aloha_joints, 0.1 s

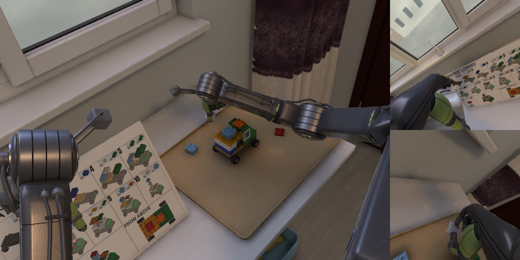R joints 50 25 -29 72 3 -101 73, 607 -353 78, 0 1 -100, 44 -90 -1, 8, tips 17 31 107, 18 62 108, 6 44 64, -10 41 57, -21 41 52. L joints 95 48 -59 97 70 -98 42, 533 250 365, 0 0 -100, -100 0 0, 96, tips 15 12 123, 21 -106 124, 4 -106 125, -13 -107 122, -28 -104 102. Torso joints 371. Base. Camera 116 385 835, 45 -59 -67, -84 -53 -9
[1.656, 0.844, -1.035, 1.699, 1.222, -1.706, 0.733, 1.00, 0.015, 0.012, 0.123, 0.021, -0.106, 0.124, 0.004, -0.106, 0.125, -0.013, -0.107, 0.122, -0.028, -0.104, 0.102, 0.868, 0.433, -0.513, 1.261, 0.056, -1.758, 1.267, 0.08, 0.017, 0.031, 0.107, 0.018, 0.062, 0.108, 0.006, 0.044, 0.064, -0.010, 0.041, 0.057, -0.021, 0.041, 0.052, 0.371, 0.000, 0.000, 0.000]

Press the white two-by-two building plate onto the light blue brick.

[1.657, 0.843, -1.035, 1.698, 1.222, -1.707, 0.732, 1.00, 0.015, 0.012, 0.123, 0.021, -0.106, 0.124, 0.004, -0.106, 0.125, -0.013, -0.107, 0.122, -0.028, -0.104, 0.102, 0.809, 0.524, -0.515, 1.475, 0.169, -1.765, 1.140, 0.00, 0.018, 0.037, 0.104, 0.019, 0.056, 0.105, 0.006, 0.045, 0.063, -0.010, 0.042, 0.057, -0.021, 0.042, 0.051, 0.370, 0.000, 0.000, 0.000]
